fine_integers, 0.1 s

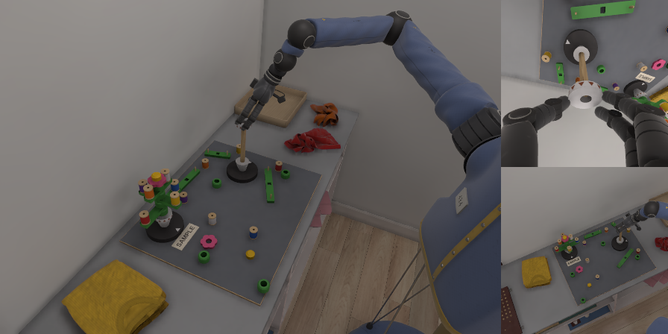R 782 -449 271, 48 12 -87, -6 99 10, 48, tips 0 -36 177, 15 39 178, -15 30 177. Base. Camera 595 651 987, 10 -75 -65, -98 -17 4
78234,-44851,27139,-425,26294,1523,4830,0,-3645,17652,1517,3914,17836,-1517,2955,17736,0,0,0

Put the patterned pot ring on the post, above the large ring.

78172,-44870,25634,-422,26291,1521,3339,0,-2980,17510,1517,2847,17627,-1517,2946,17742,0,1,-3
